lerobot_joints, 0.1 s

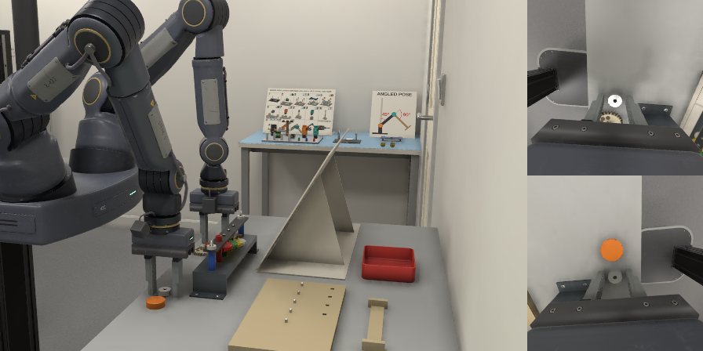R joints 14 57 15 124 -93 33 -4, 347 -165 795, 0 -1 -100, -100 0 0, 39. L joints -25 60 -25 124 30 3 70, 346 154 796, 0 1 -100, 100 0 0, 39. Torso joints 579. Base. Camera 790 -1205 1257, -23 95 -21, 97 23 1
{"right_j1.pos": 14.4, "right_j2.pos": 56.6, "right_j3.pos": 15.5, "right_j4.pos": 123.7, "right_j5.pos": -92.9, "right_j6.pos": 33.3, "right_j7.pos": -3.6, "right_grip.pos": 36, "left_j1.pos": -24.5, "left_j2.pos": 59.9, "left_j3.pos": -25.4, "left_j4.pos": 123.5, "left_j5.pos": 30.5, "left_j6.pos": 3.4, "left_j7.pos": 70.1, "left_grip.pos": 36, "t1.pos": 579.4, "forward.pos": 0.0, "left.pos": 0.0, "turn_left.pos": 0.0}

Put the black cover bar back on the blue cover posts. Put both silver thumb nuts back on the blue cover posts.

{"right_j1.pos": 14.3, "right_j2.pos": 56.7, "right_j3.pos": 15.5, "right_j4.pos": 123.6, "right_j5.pos": -93.0, "right_j6.pos": 33.4, "right_j7.pos": -3.5, "right_grip.pos": 14, "left_j1.pos": -24.5, "left_j2.pos": 59.9, "left_j3.pos": -25.3, "left_j4.pos": 123.5, "left_j5.pos": 30.5, "left_j6.pos": 3.4, "left_j7.pos": 70.1, "left_grip.pos": 13, "t1.pos": 579.4, "forward.pos": 0.0, "left.pos": -0.1, "turn_left.pos": 0.0}
